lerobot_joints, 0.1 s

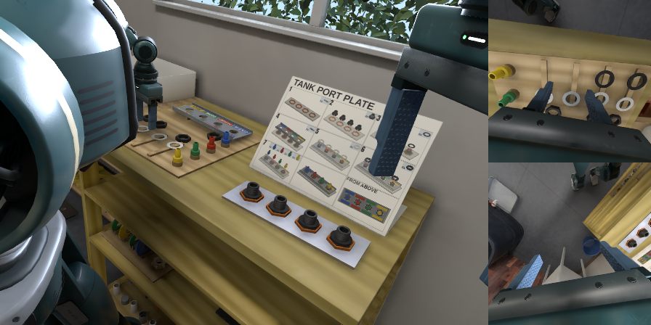R joints -17 132 36 106 -49 89 -144, 383 -290 1227, 0 0 -100, 0 100 0, 110. L joints 71 128 -97 124 87 -65 29, 155 525 947, 1 1 -100, -53 85 1, 62. Torso joints 451. Base. Camera 198 -449 1341, 24 85 -46, 97 -20 13
{"right_j1.pos": -17.5, "right_j2.pos": 131.7, "right_j3.pos": 35.6, "right_j4.pos": 106.4, "right_j5.pos": -49.0, "right_j6.pos": 89.1, "right_j7.pos": -144.4, "right_grip.pos": 100, "left_j1.pos": 71.0, "left_j2.pos": 128.0, "left_j3.pos": -96.9, "left_j4.pos": 124.4, "left_j5.pos": 86.7, "left_j6.pos": -64.9, "left_j7.pos": 28.5, "left_grip.pos": 56, "t1.pos": 451.0, "forward.pos": 0.0, "left.pos": 0.0, "turn_left.pos": 0.0}

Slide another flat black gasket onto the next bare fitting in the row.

{"right_j1.pos": -17.6, "right_j2.pos": 131.7, "right_j3.pos": 35.5, "right_j4.pos": 106.4, "right_j5.pos": -49.0, "right_j6.pos": 89.0, "right_j7.pos": -144.4, "right_grip.pos": 100, "left_j1.pos": 71.6, "left_j2.pos": 132.3, "left_j3.pos": -100.2, "left_j4.pos": 117.8, "left_j5.pos": 89.2, "left_j6.pos": -63.1, "left_j7.pos": 20.5, "left_grip.pos": 56, "t1.pos": 450.9, "forward.pos": -0.1, "left.pos": 0.0, "turn_left.pos": 0.0}
